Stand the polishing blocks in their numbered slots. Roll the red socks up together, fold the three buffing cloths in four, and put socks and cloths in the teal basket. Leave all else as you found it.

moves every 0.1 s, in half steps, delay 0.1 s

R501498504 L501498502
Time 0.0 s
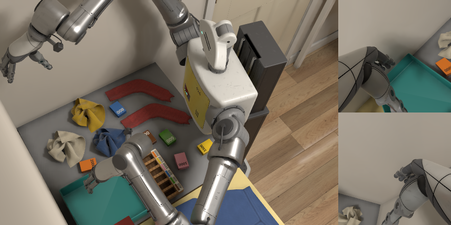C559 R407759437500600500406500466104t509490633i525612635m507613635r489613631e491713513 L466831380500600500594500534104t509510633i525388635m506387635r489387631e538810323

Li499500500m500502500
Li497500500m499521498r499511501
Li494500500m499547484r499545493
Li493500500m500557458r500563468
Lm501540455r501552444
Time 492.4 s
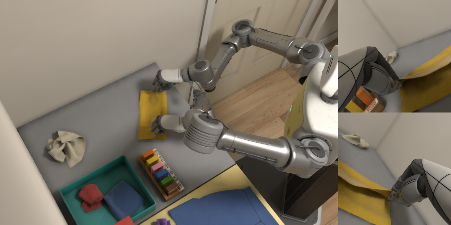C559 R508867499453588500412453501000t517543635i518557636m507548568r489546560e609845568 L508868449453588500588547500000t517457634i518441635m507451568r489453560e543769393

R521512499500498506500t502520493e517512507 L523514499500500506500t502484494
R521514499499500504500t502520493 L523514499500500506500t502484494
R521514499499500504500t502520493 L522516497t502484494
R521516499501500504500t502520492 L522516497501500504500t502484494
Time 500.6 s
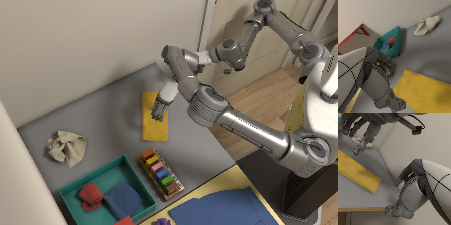C559 R539854513460592498408460494034t513516634i516586635m507547580r489543571e632829588 L513852466491599489551514585079t511496634i524401636m506402635r488402631e547770418

R513492513501500496500 L480514517509466497500t500501500m500501500
R511492513501500496500 L482514516509466497500t500503500
R510492511501500496500 L484516516509466497500m500499500
R510492509 L487516513509468497500
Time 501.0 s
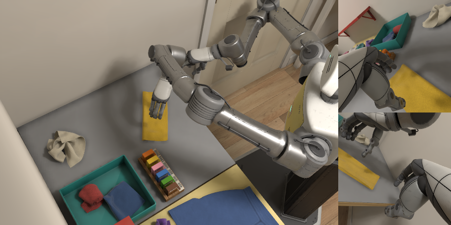C559 R541853516463593498407463494034t513516634i516586635m507547580r489543571e635825591 L509855471496600494529507595076t511494634i524402636m506403635r488402631e547778423

R510492509501500496500 L487518511511468496500t500499500i500499500m500501500
R511492509501500496500 L489528510508472497500m501500500r500501500
R514490510501500496500 L489544510504480501500t500494500i500502500m500501500
R513490513501500496500 L492558509503488501500t500499500i500502500
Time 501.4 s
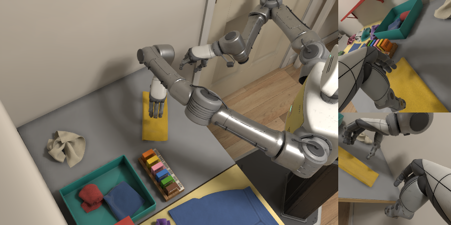C559 R543851518466594498406466494034t513516634i516586635m507547580r489543571e638822592 L506859474500600499506501600076t511495634i524402636m506403635r488402631e547786428

R510492509501500496500 L497560503501492502500t500501500
R508494506 L499554498501494502500
R505494503501500497500 L501540496
R504496501 L503522497500498500500
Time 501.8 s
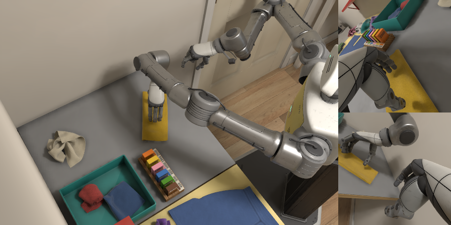C559 R545850521468595498405468494034t513516634i516586635m507547580r489543571e640818593 L504871476500600500499500600074t511494634i524404636m506403635r488403631e548796432

hold
hold
hold
hold
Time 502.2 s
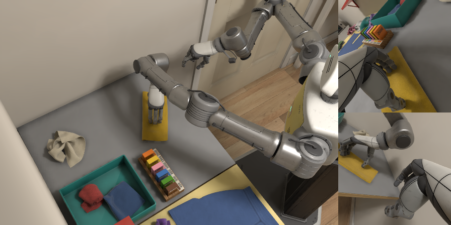C559 R546850521469595499405469494034t513516634i516586635m507547580r489543571e641817593 L504874475500600500498500600075t511494634i524404636m506403635r488403631e548799433

hold
hold
L501498496
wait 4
L503500497
L503504497
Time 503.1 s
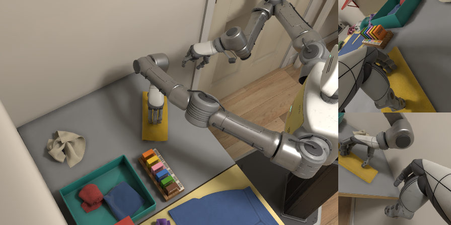C559 R546850521469595499405469494034t513516634i516586635m507547580r489543571e641817593 L504874475500600500498500600075t511494634i524404636m506403635r488403631e548799433

L501506497
L501504497
L503504497
L503504497
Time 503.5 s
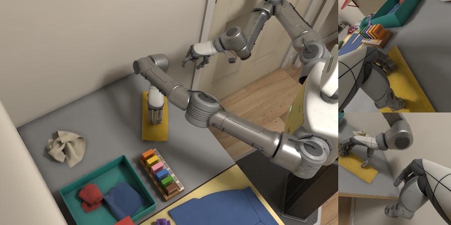C559 R546850521469595499405469494034t513516634i516586635m507547580r489543571e641817593 L504875475500600499498501600075t511494634i524404636m506403635r488403631e548799433

hold
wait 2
L501504497t500498500m500502500r500502500
Lm500501500r500504500
Lt500490500i500504500m500503500r500505500
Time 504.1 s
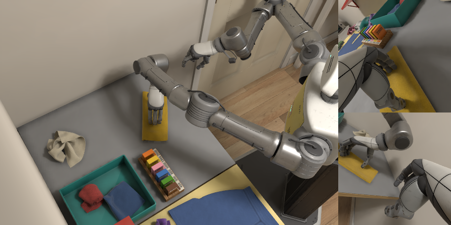C559 R546850521469595499405469494034t513516634i516586635m507547580r489543571e641817593 L504875475500600499498501600074t511494634i524404636m506404635r488404631e548800433

L503506497t501482499i500509500m500505500
Lt501478499i500512500m500507500r500503500
Lt501481498i500512500m500508500r500505500
L502504499t500490499i500510499m500508500r500508500
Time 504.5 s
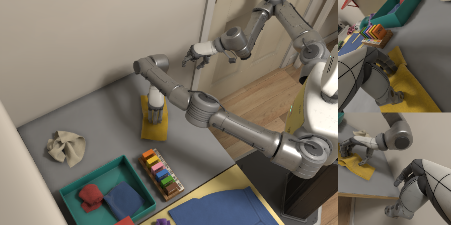C559 R546850521469595499405469494034t513516634i516586635m507547580r489543571e640817593 L504875475500600499498501600050t514476633i525411636m506410635r488409631e548800433

Lt499498500m500508500r500510500
Lt499502500r500508500
R501496497 Lt498505501i500501500m500501500r500502500
Lt498510501i500497501m500497501r500496500
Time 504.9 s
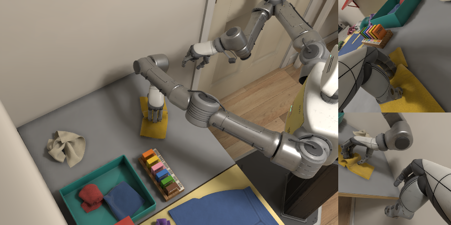C559 R546850521469595498405469494034t513516634i516586635m507547580r489543571e640818593 L504875475500600499498501600037t515471633i525419635m506418635r488420631e548800433

Lt498513501i500495501m500495501r500493500
Lt498512501i500494501
Lt498509500i500494500m500496500
Lt499506500m500496500
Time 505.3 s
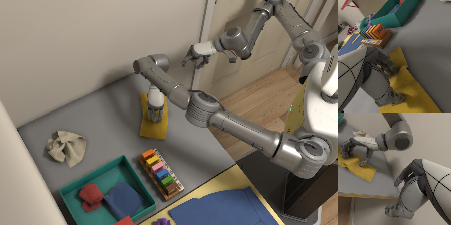C559 R546850521469595499405469494034t513516634i516586635m507547580r489543571e640817593 L504875475500600499498501600053t513484634i524415636m506414635r488413631e548800433

Li501496500
Lt500498500i500501500m500501501r500502500
Lt501493500i500503500m500501500r500505500
L503506497t501485499i500507500m500503500
Lt501479497i499511499m500505499
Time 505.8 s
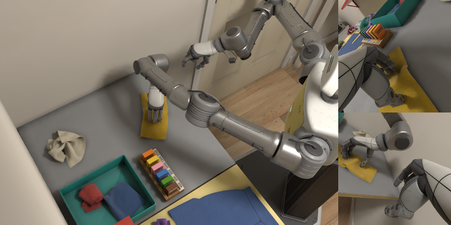C559 R546850521469595499405469494034t513516634i516586635m507547580r489543571e640817593 L504875475500600499498501600057t513486634i525414635m506413635r488415631e548800433

L501504497t501480496i499512498m500507499r500503500
L501504497t501485497i499512498m500508499r500505500
Lt499494499m500506500r500506500
L503504497t498500501i500503501m500504501r500506500
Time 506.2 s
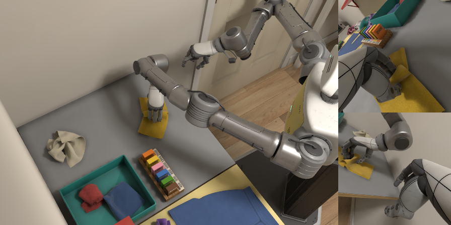C559 R546850521469595499405469494034t513516634i516586635m507547580r489543571e640817593 L504876475500600499498501600021t517462631i524427633m506422634r488421631e548800433

Lt498504502i501500501m500502501r500506500
Lt498505502r500505500
Lt498504501m500501501
L502506499t498506501i500497501m500500501r500499500
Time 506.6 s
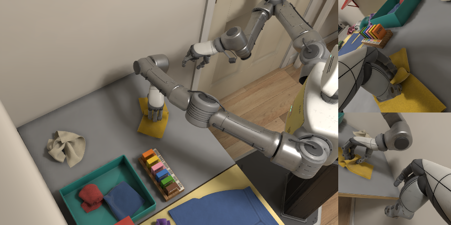C559 R546850521469595499405469494034t513516634i516586635m507547580r489543571e640817593 L504876475500600499498501600022t516465632i524429634m506425634r489428631e548800433

Lt498509501i500495501m500499501r500495500
Lt498510502i500493501m500497501r500494500
Lt498509501r500495500
L503506497t499508501i501494501
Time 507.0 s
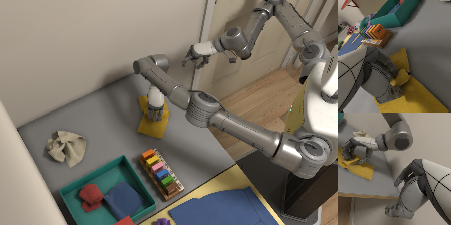C559 R546850521469595499405469494034t513516634i516586635m507547580r489543571e640817593 L504875475500600499498501600030t515471633i524426635m506424635r488423631e548800433

L503506497t499503501i501499501m500501501r500501500
Lt500496500m500500501r500505500
Lt501488498i500505499m500502499r500505500
L501504497t502481496i499509498m500504499r500504500
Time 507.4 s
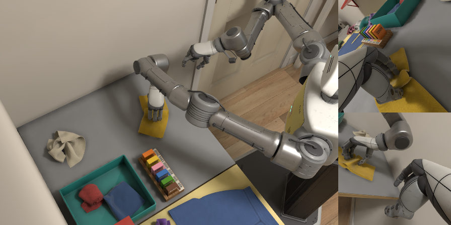C559 R546850521469595499405469494034t513516634i516586635m507547580r489543571e640817593 L504875475500600500498500600032t515472634i525424635m506424635r488425631e548800433

Lt501483496i499509498m500505499
L503504497t500489497i499507499m500505500r500503500
Lt499495499m500504500r500504500
L504504499t498501501i500501500r500504500
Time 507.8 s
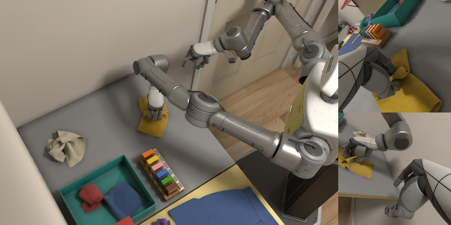C559 R546850521469595499405469494034t513516634i516586635m507547580r489543571e640817593 L504876475500600499498501600006t518454630i524434633m506430634r489429631e548800433

Lt498504502i500499501m500500501r500504500
Lt498506502i501498501
Lt498505502
Lt498506502i501497501r500499500
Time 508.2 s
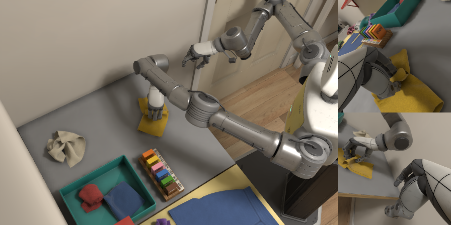C559 R546850521469595499405469494034t513516634i516586635m507547580r489543571e640817593 L504876475500600499498501600010t517459632i524434634m506431634r489434631e548800433

L501506497t499508502m500499501r500498500
Lt499503501r500499500
Lt500496499i500501500m500500501r500502500
L503506497t501489497i499504499m500502500
Lt501487496i499506499
Lt500489496i499506498m500503499
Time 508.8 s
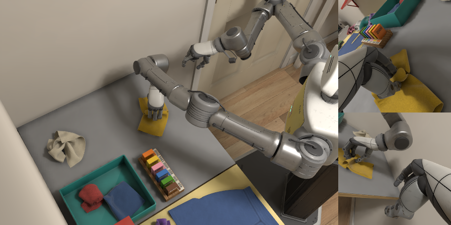C559 R546850521469595499405469494034t513516634i516586635m507547580r489543571e640817593 L504876475500600499498501600005t518455631i524435634m506433634r489434631e548800433

Lt500491497r500501500
L502504499t500491496i499506498m500503499
L502504499502500499500t500491497
L503504497t500491497r500501500
Lt500491497
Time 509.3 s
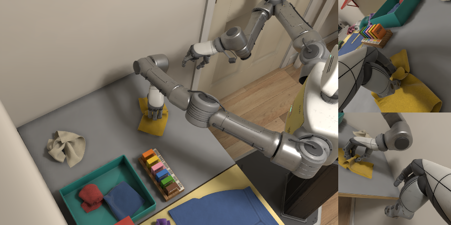C559 R546850521469595499405469494034t513516634i516586635m507547580r489543571e640817593 L504876475500600500498500600003t518453631i524435634m506434634r489435631e548800433

Lt500491496i500507498
Lt500490496
L503506497t500491496
L501506497t500491496
Lt500491496
Lt500491496
Lt500491497m500503500
L501504497t500491497
Lt500491496
Lt500490496i499507498m500503499r500501500
Lt500490496i499508498
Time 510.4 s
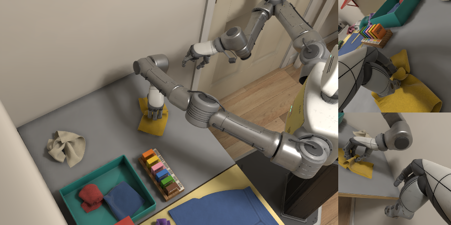C559 R546850521469595499405469494034t513516634i516586635m507547580r489543571e640817593 L504876475500600500498500600002t518453631i525436634m507435634r489437631e548800433

Lt500490496
L503502497t500490496
L503492497500502500500t500490496
L503480497500504500500t500489496r500501500
L505462496502504499500t500490496m500503499
L504448494502506499500t500490496
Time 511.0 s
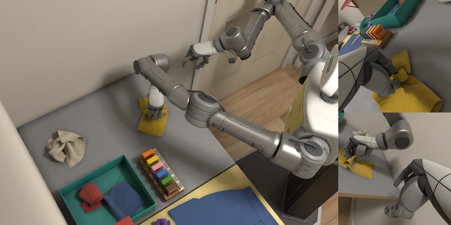C559 R546850521469595498405469494034t513516634i516586635m507547580r489543571e640817593 L504874475500600499499501600001t518453631i525436634m507435634r489437631e548798432

L502444493500506500500t500489496
L499446492500506500500t500489496
L498448488500510500500t500489496i499508498
L495448485500516500500t500489495r500501500
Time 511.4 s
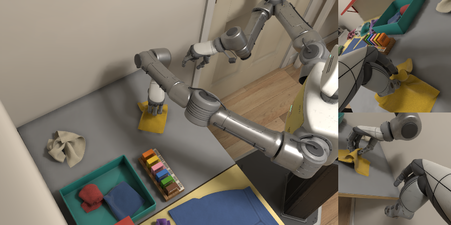C559 R546850521469595499405469494034t513516634i516586635m507547580r489543571e640817593 L504864474500600500503500600001t518453632i525436634m507435634r489438631e547790429

L492450482500518500500t500489495m500504499
L490450482500518500500t500489495
L489452480499518498500t500489495
L487450481500518500500t500488495i499509497
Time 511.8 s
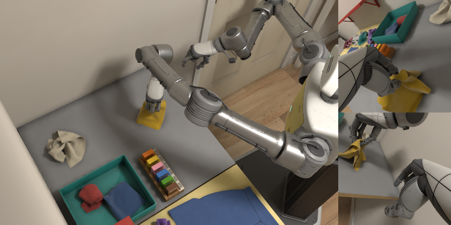C559 R546850521469595498405469494034t513516634i516586635m507547580r489543571e640817593 L503854472500600500515500599000t518453632i525437635m507436634r489439631e546782424

L489452480500518500500t500488496
L489452480500516500500t500488495
L490462484500512500500t501488495r500501500
L494474489500508500500t501488495i498509497m499505499
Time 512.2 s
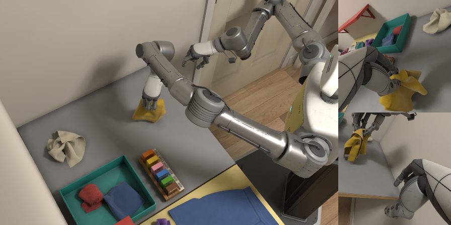C559 R546850521469595498405469494034t513516634i516586635m507547580r489543571e641817593 L500844468500600500528500596000t518453632i525437635m507436634r489439631e546774419

L498488494500504500500t501488495
Lt501488495
L501498497t501487495r500501500
Lt501487495
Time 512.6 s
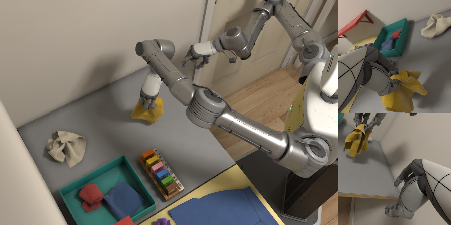C559 R546850521469595498405469494034t513516634i516586635m507547580r489543571e641817593 L499841467500600500531500595000t518453632i525437635m506437635r489440631e547772417

Lt501487495i499510497
Lt501487495
Lt501487494
Lt501487494i498510496m500505498r500501500
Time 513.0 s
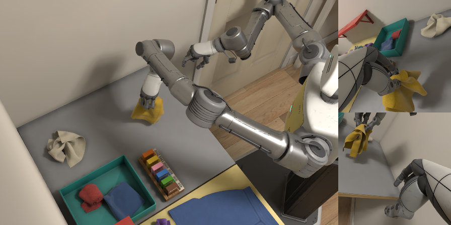C559 R546850521469595499405469494034t513516634i516586635m507547580r489543571e641817593 L499841467500600500531500595000t518453632i525437635m506437635r489441631e547772417

Lt501486494
Lt501486494
Lt501486494
Lt501486494
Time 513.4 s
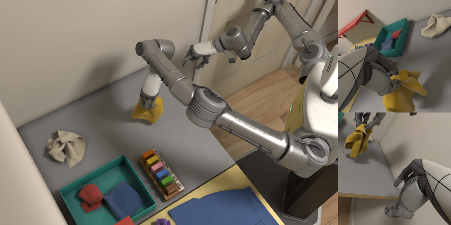C559 R546850521469595499405469494034t513516634i516586635m507547580r489543571e641817593 L499841467500600500531500595000t518453632i525437635m506437635r489441631e547772417

Lt501486494
Lt501486494
Lt501486494
Lt501486494
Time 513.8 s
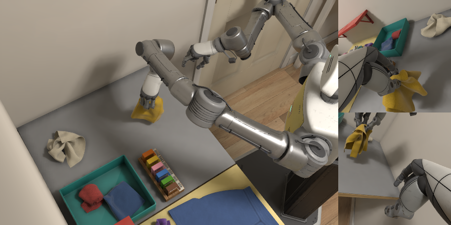C559 R546850521469595499405469494034t513516634i516586635m507547580r489543571e641817593 L499841467500600500531500595000t518453632i525437635m506437635r489441631e547772417

Lt501486494
Lt501486494
Lt501486494
Lt501486494
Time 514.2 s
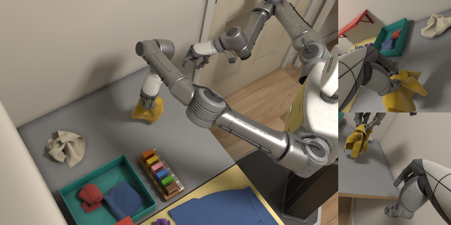C559 R546850521469595499405469494034t513516634i516586635m507547580r489543571e641817593 L499841467500600500531500595000t518453632i525437635m506437635r489441631e547772417

L500492487500506500500t501486494
L498484475500510500500t501486494
L495474460500516500500t501486494
L494468449503522501500t501486494
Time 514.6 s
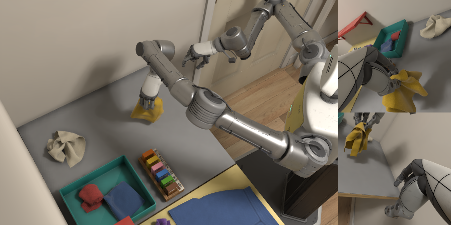C559 R546850521469595498405469494034t513516634i516586635m507547580r489543571e641817593 L498840466500600500534500594000t518453632i525437635m506437635r489441631e546770415

L492464444503524501500t501486494
L493464441500524500500t501486494
L491462442497524499500t501486494
L492464444500524500500t501486494
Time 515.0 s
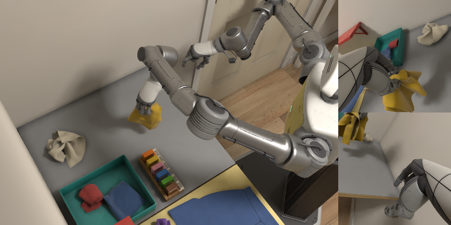C559 R546850521469595498405469494034t513516634i516586635m507547580r489543571e641817593 L496833455500600501549500587000t518453632i525437635m506437635r489441631e546763401

L491466442500524500500t501486494
L492468439500524500500t501486494
L492474437500522500500t501486494
L492482437500518500500t501486494
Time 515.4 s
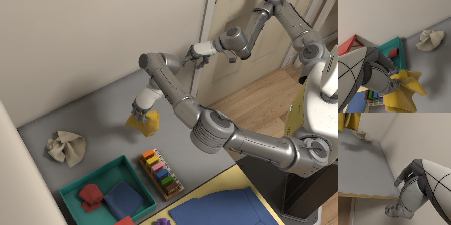C559 R546850521469595498405469494034t513516634i516586635m507547580r489543571e641817593 L494826443500600500564500577000t518453632i525437635m506438635r489441631e548757386

L491488436500516500500t501486494
L490494434500514500500t501487494
L490498434500512500500t501487494
L492498433500512500500t501487494e516500442
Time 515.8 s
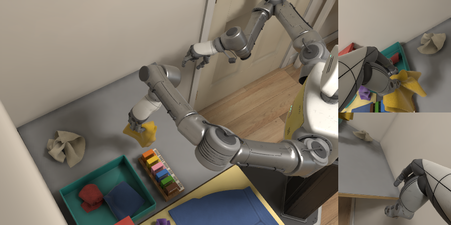C559 R546850521469595498405469494034t513516634i516586635m507547580r489543571e641817594 L492824430500600500573500569000t518452632i525437635m506438635r489441631e551755372

L492498433500514500500t501487495e518500441
L492498433500514500500t501487495e518504441
L490498434500512500500t501487495e517506444
L491500436500512500500t501487494
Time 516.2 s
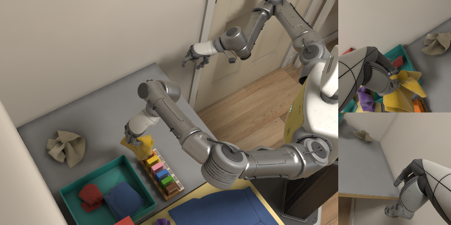C559 R546850521469595498405469494034t513516634i516586635m507547580r489543571e641817594 L490824417500600500579500561000t518452632i525437635m506438635r489441631e555755359

L491498436500512500500t501487494
L492500433500514500500t501487494
L492498433500514500500t501487495
L493498435501512502500t501487495
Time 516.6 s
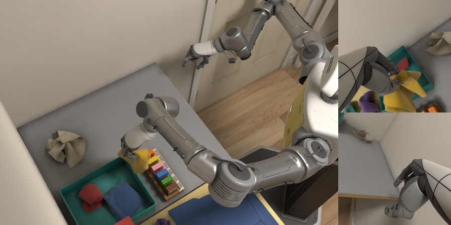C559 R546850521469595498405469494034t513516634i516586635m507547580r489543571e641817593 L488824404500600500584500554000t518452632i525437635m506438635r489441631e559757347

L491498436501512502500t501487495
L491498436500514500500t501487494
L493498448500512500500t501487494
L497498461500508500500t501487494
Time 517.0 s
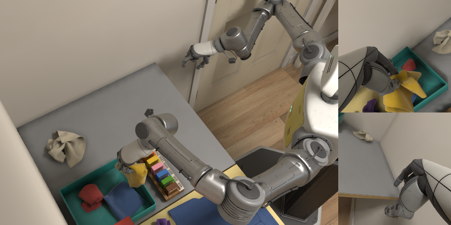C559 R546850521469595499405469494034t513516634i516586635m507547580r489543571e641817593 L485824390500600500589500546000t518452632i525437635m506438635r489441631e565760336

L499498479t501487495
Lt501487495
Lt501487495
Lt501487494
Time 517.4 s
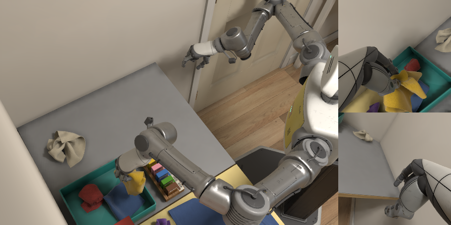C559 R546850521469595499405469494034t513516634i516586635m507547580r489543571e641817593 L484824385500600501591500542000t518452632i525437635m506438635r489441631e568761332

Lt501487494
Lt501487494
Lt501487495
Lt501487495
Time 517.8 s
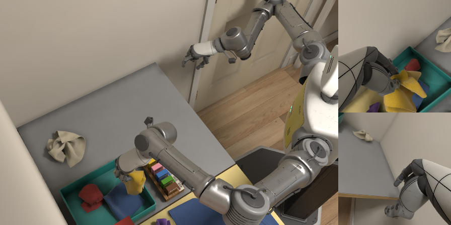C559 R546850521469595499405469494034t513516634i516586635m507547580r489543571e641817593 L484824385500600500590500543000t518452632i525437635m506438635r489441631e567761332

L503498501t501487495
L503498503t501487494
Lt501487494
Lt501487494
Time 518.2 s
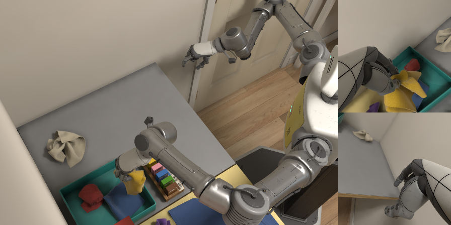C559 R546850521469595499405469494034t513516634i516586635m507547580r489543571e641817593 L484824385500600500590500543000t518452632i525437635m506438635r489441631e567761332

Lt501487494
Lt501487495
Lt501487495
Lt501487495
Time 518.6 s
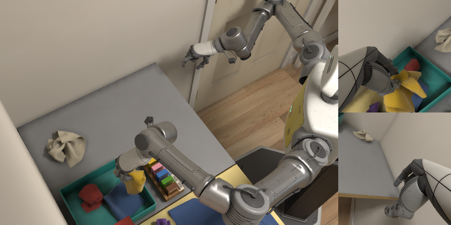C559 R546850521469595499405469494034t513516634i516586635m507547580r489543571e641817593 L485824385500600500590500543000t518452632i525437635m506438635r489441631e567761332

Lt501487494
Lt501487494
L499502498500502500500t501487494
L496508495500504500500t501487494
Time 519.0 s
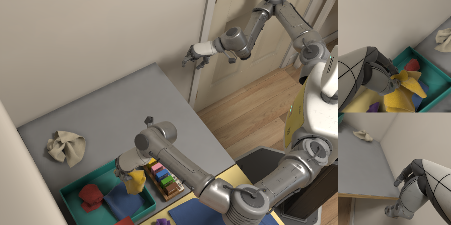C559 R546850521469595499405469494034t513516634i516586635m507547580r489543571e641817593 L485824385500600500590500543000t518452632i525437635m506438635r489441631e567761332

L492516490500504500500t501487494
L489522487500506500500t501487495
L490526489500506500500t501487495
L493530492501506502500t501487495
